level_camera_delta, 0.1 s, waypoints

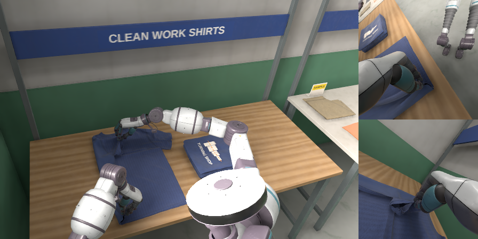R -247 1164 1270, -46 89 -6, -88 -46 -11, 0, tips 20 47 153, 29 62 155, 6 61 153. L -153 1209 820, -29 95 -11, -88 -31 -36, 0, tips 21 -46 154, 29 -65 155, 5 -63 154. Base. Camera 1262, 5 62 78, 100 -8 0

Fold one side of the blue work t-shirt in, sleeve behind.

R504512502t505532486i500479490m500493496 L485493496504497490500t504466486i499523490m501510495 B500500500
